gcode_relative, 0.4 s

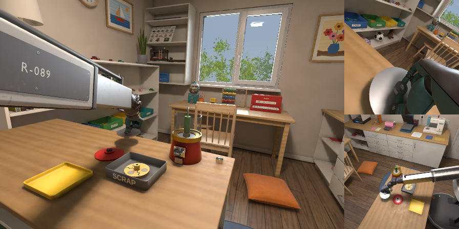R 858 234 58, -2 21 -98, 99 13 1, 6, tips 17 28 105, 18 66 105, 7 32 70, -8 29 65, -17 31 57. Base. Camera 82 -237 380, 93 28 -24, 30 -95 4

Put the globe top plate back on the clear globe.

G91 G1 X-7.9 Y-51.0 Z73.7 A0.0 B0.0 C0.0 S0.0
M100 (thumb) 1.0 5.0 -3.0
M100 (index) 1.9 -5.3 -4.1
